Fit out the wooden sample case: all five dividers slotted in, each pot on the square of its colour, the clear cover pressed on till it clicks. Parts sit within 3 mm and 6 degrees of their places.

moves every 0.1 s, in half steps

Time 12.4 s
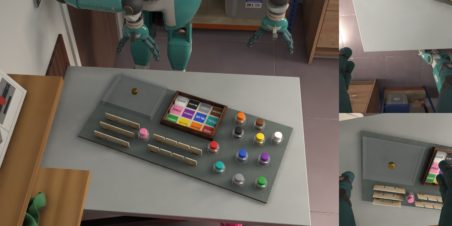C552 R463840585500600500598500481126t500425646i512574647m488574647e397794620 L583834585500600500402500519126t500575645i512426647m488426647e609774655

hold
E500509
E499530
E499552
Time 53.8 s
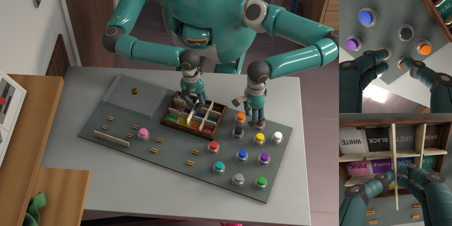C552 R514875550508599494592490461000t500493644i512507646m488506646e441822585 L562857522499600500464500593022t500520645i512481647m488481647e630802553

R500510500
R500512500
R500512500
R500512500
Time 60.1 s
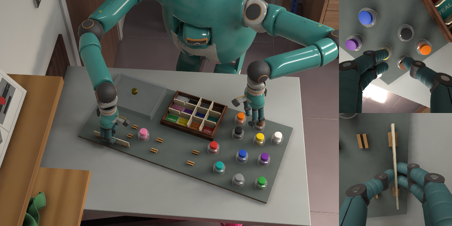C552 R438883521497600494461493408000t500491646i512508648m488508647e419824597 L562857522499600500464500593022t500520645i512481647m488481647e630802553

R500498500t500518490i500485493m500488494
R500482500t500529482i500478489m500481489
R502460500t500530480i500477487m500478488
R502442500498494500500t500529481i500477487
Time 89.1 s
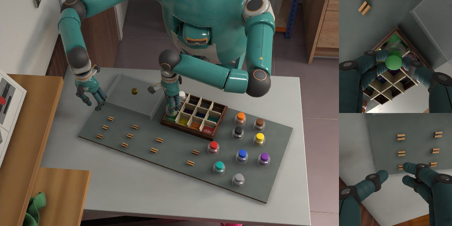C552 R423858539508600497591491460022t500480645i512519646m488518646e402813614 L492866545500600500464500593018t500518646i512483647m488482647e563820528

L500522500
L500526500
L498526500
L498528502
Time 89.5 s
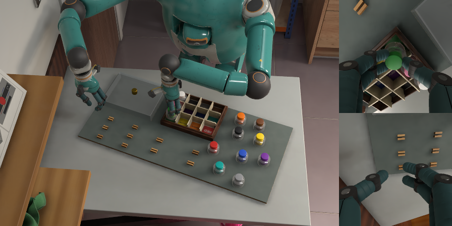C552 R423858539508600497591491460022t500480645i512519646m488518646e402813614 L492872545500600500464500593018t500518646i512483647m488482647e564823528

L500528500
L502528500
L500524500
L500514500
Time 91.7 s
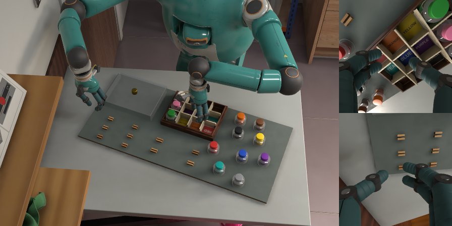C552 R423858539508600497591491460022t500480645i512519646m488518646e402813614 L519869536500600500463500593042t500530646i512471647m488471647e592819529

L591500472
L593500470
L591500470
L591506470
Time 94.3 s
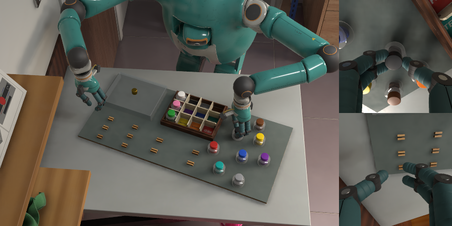C552 R423858539508600497591491460022t500480645i512519646m488518646e402813613 L553879526500600500463500593018t500517646i512482646m488482647e624812546

L498458500t500489496
L490432506
L479418519e488474493
L456438542e469488477
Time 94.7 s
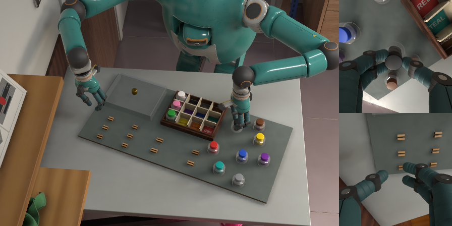C552 R423858539508600497591491460022t500480645i512519646m488518646e402813614 L551866528500600500464500593018t500517646i512482646m488482647e623807545

L433470561e448510460
L421492572
L419494572
L419500574
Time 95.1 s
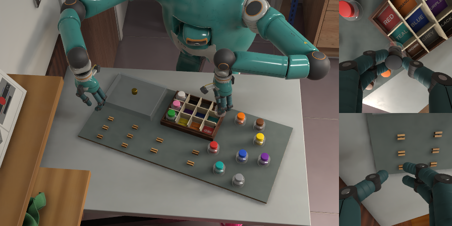C552 R423858539508600497591491460022t500480645i512519646m488518646e402813613 L535862542500600500464500593018t500517646i512482646m488482647e609811536

L419500574
L419500572
L423504570e389510475
L441516555
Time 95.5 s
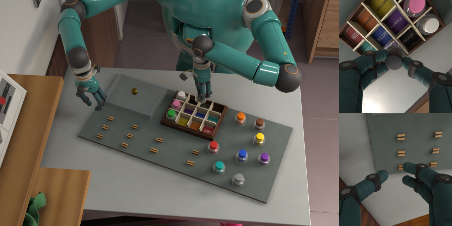C552 R423858539508600497591491460022t500480645i512519646m488518646e402813613 L518862558501600500464500593018t500517646i512482646m488482647e585815528

L464524536
L485518517
L496506504
hold
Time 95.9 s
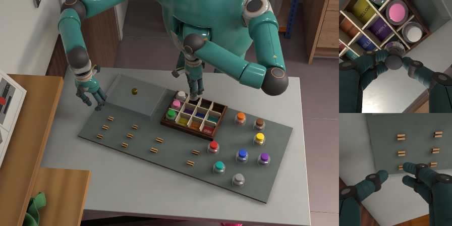C552 R423858539508600497591491460022t500480645i512519646m488518646e402813613 L513866563500600500463500593018t500517646i512482646m488482647e577818527

hold
L500514500
L500528502
L500532502
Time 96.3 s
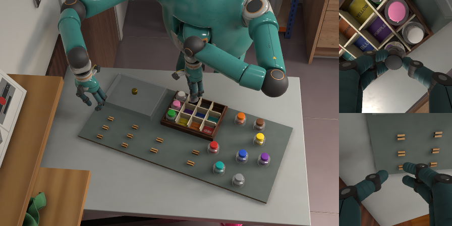C552 R423858539508600497591491460022t500480645i512519646m488518646e402813613 L513870563500600500464500593018t500517646i512482646m488482647e578820527

L500528500
L500526500
L500528500
L502528500
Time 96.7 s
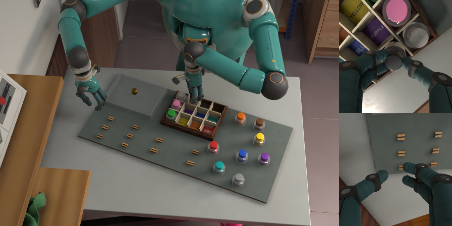C552 R423858539508600497591491460022t500480645i512519646m488518646e402813613 L513876563500600500463500593018t500517646i512482646m488482647e578824527

L500524500
L500514500
hold
hold
Lt500494498i500504499m500504499
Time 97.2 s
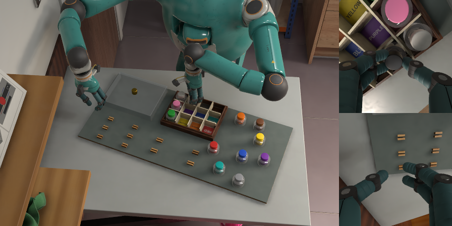C552 R423858539508600497591491460022t500480645i512519646m488518646e402813614 L513878563500600500464500593018t500517646i512482646m488482646e578825528

L500500500t500499500i500500501m500500501
Lt500501500i500498500m500498500
Lt500502500i500497500m500497500
Lt500503500i500496500m500496500
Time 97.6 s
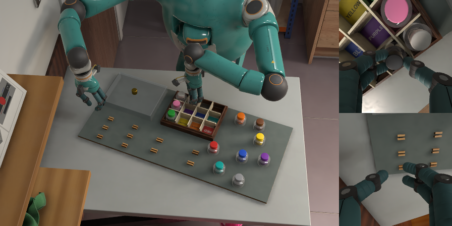C552 R423858539508600497591491460022t500480645i512519646m488518646e402813613 L513878563500600500464500593021t500520646i512481646m488482646e578825528

L502498498t500509499i500491500m500491500
L502482498t500512499i500486500m500486500
L506466494t500512499i500486500m500485500
L525460473t500505500i500495500m500494500
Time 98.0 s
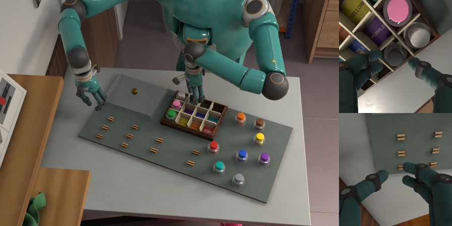C552 R423858539508600497591491460022t500480645i512519646m488518646e402813613 L514874562500600500463500593044t500531645i512470646m488470646e579823527

L546464448t500500501i500501500m500501500
L561478433t500498500
L569492427t500498500e599472525
L569500425
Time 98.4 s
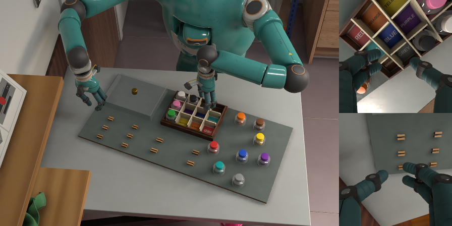C552 R423858539508600497591491460022t500480645i512519646m488518646e402813613 L526869549500600500463500593043t500531645i512470646m488471646e597817531

L569500425i500501500
L569500427
L571502425
L569502425
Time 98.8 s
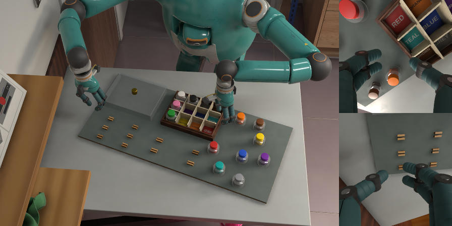C552 R423858539508600497591491460022t500480645i512519646m488518646e402813614 L541869533500600500463499593042t500530645i512471646m488471646e615812539

L569500425
L569500427
L569500425
L567500425
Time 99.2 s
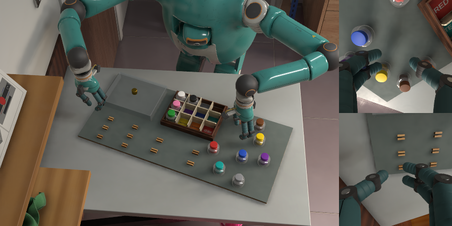C552 R423858539508600497591491460022t500480645i512519646m488518646e402813614 L556869516499600501463499593042t500530645i512471646m488471646e624808546

L569502427
L569506429e511490512
L565510431e504492506
L546522450498500498500
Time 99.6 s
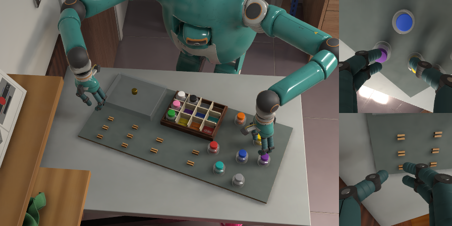C552 R423858539508600497591491460022t500480645i512519646m488518646e402813613 L570870501499600501463499593042t500530645i512471646m488471646e627807548

L529532471
L513522485
hold
hold
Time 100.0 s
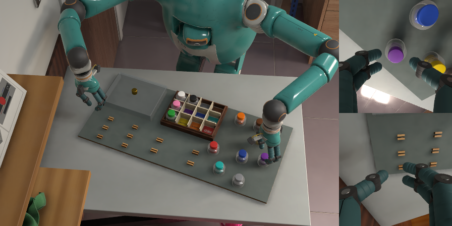C552 R423858539508600497591491460022t500480645i512519646m488518646e402813613 L574875496500600500463500593042t500530645i512471646m488471646e627808548

hold
hold
hold
L498500502
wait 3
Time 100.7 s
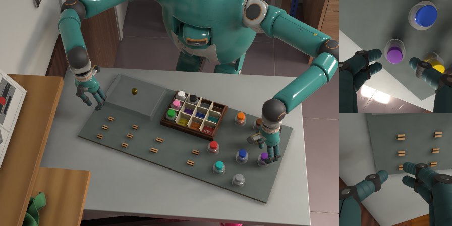C552 R423858539508600497591491460022t500480645i512519646m488518646e402813613 L574874497500600500463500593042t500530645i512471646m488471646e627808548

L500510500t500495500i500505500m500504500
L498520500
L498524500t500495500m500504500
L500520500t500495500i500504500m500504500
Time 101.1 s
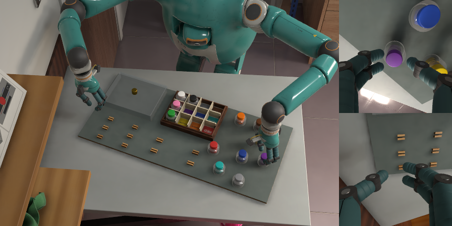C552 R423858539508600497591491460022t500480645i512519646m488518646e402814613 L573878497500600500463500593034t500526645i512475646m488474646e626809548

L500512500t500495500i500504500m500504500
L500504500t500495500i500504500m500504500
Lt500495500i500504500m500504500
Lt500495500i500504500m500504500
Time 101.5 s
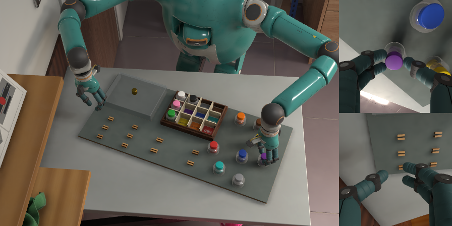C552 R423858539508600497591491460022t500480645i512519646m488518646e402813613 L573879497500600500463500593024t500520645i512479646m488479646e626810548

Lt500495500i500504500m500504500
Lt500501500i500505500m500499500
Lt500497499i500502500m500502500
L500498500t500493497i500504498m500505498
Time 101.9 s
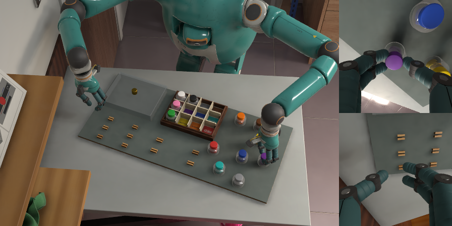C552 R423858539508600497591491460022t500480645i512519646m488518646e402813613 L573879497500600500463500593021t500519646i512482647m488480647e626810548

L500482500t500491496i500504498
L498460500t500493498m500504499
L492434504t500493498m500505499
L483422515502500500500i500506498
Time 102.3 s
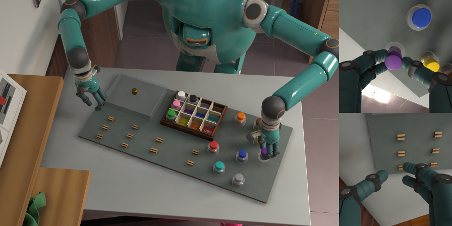C552 R423858539508600497591491460022t500480645i512519646m488518646e402813613 L572869497500600500463500593019t500517645i512481646m488480646e627807548

L458436534t500492497m500506498
L434464553
L421486564
L419496568i500507498m500506498
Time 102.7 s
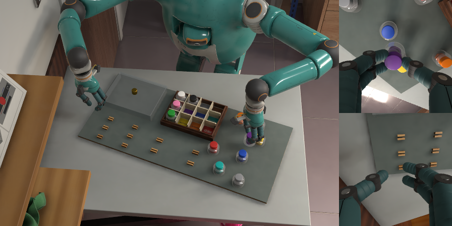C552 R423858539508600497591491460022t500480645i512519646m488518646e402813613 L558862509500600500463500593019t500517645i512481646m488481646e624807546

L419498568500500502500
L421500566t500492497m500507498e459510470
L419500566t500491497
L417500568
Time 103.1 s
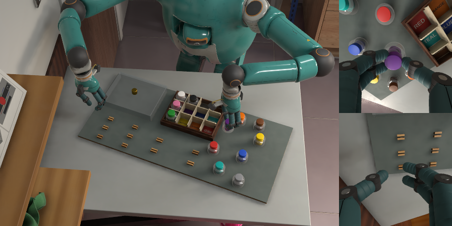C552 R423858539508600497591491460022t500480645i512519646m488518646e403813614 L541862524500600500463500593019t500517645i512482646m488481646e615809539

L419502568
L419500566i500508498
L421500566
L421500568m500508498e415508472
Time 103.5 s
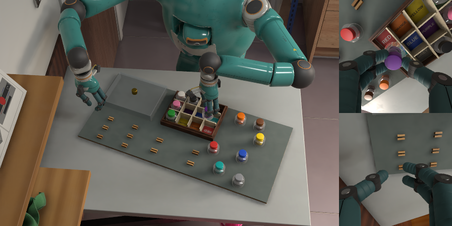C552 R423858539508600497591491460022t500480645i512519646m488518646e402813613 L525862537500600500463500593019t500517645i512482646m488481646e599814531

L421500568t500490496i500508497
L425504564
L444518547
L465526528
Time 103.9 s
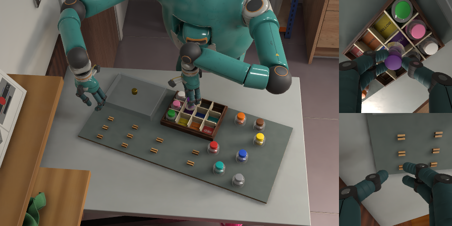C552 R423858539508600497591491460022t500480645i512519646m488518646e403813614 L509864550500600500463500593018t500517645i512482646m488481646e580816527

L485520515
hold
hold
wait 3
L500500498
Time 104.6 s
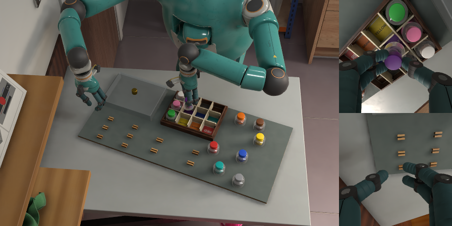C552 R423858539508600497591491460022t500480645i512519646m488518646e403813614 L508866551500600500463500593018t500517645i512482646m488481646e578818527

hold
hold
L502500500
hold
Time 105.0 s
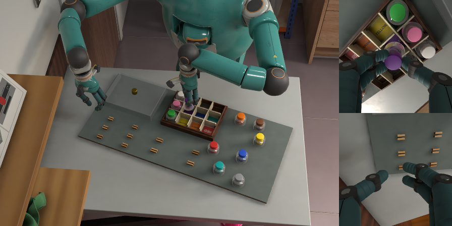C552 R423858539508600497591491460022t500480645i512519646m488518646e403813614 L508866551500600500463500593018t500517645i512482646m488481646e578818527

L500500500
L498506500
L498518502
L500526502
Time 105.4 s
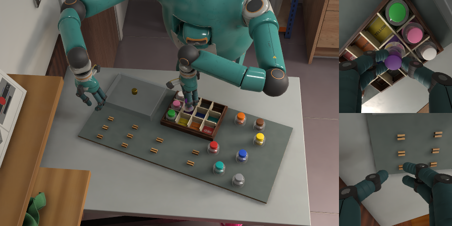C552 R423858539508600497591491460022t500480645i512519646m488518646e403813614 L508869551500600500463500593018t500517645i512482646m488481646e578819527

L500528500
L500528500
L500528500
L500528500
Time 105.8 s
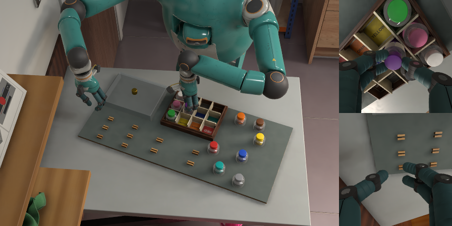C552 R423858539508600497591491460022t500480645i512519646m488518646e403813614 L508875551500600500463500593018t500517645i512482646m488481646e578823527

L500526500
L500518500
L500508500
hold
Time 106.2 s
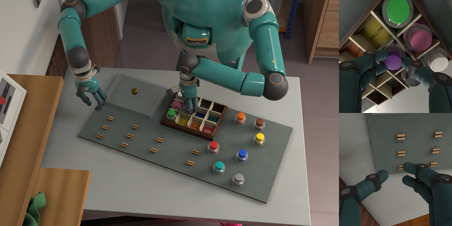C552 R423858539508600497591491460022t500480645i512519646m488518646e403813614 L508878551500600500463500593018t500517645i512482646m488481646e578825528

hold
Lt500495499i500504499m500504499
L500500500t500499500i500500501m500500501
Lt500501500i500498500m500498500
Lt500502500i500497500m500497500
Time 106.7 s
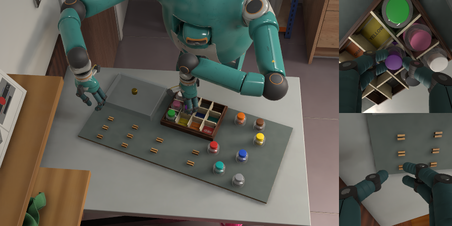C552 R423858539508600497591491460022t500480645i512519646m488518646e403813614 L508878551500600500463500593020t500519646i512481647m488481647e578825528

Lt500503500i500496500m500496500
L502498500t500509499i500491500m500491500
L504480498t500511499i500487500m500487500
L510462494t500508499
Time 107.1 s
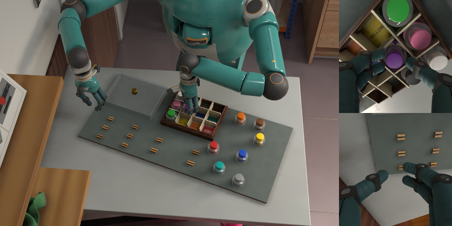C552 R423858539508600497591491460022t500480645i512519646m488518646e403813614 L508876551500600500463500593035t500526645i512474646m488473646e579824528

L535458480t500504500i500496500m500497500
L566466465i500501500
L586482454
L592494452m500502500
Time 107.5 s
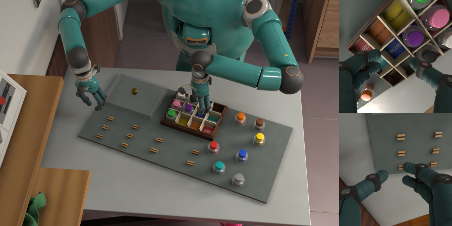C552 R423858539508600497591491460022t500480645i512519646m488518646e403813614 L521869545500600500463500593043t500530645i512470646m488470646e593818530

L594500452e606468537
L594500450
L594500452
L592498452
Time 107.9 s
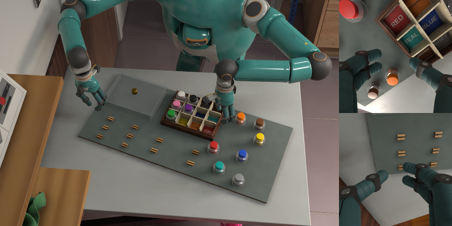C552 R423858539508600497591491460022t500480645i512519646m488518646e402813614 L541869534500600500463499593042t500530645i512471646m488471646e616811540

L594502450
L596502449
L594504452
L590508454
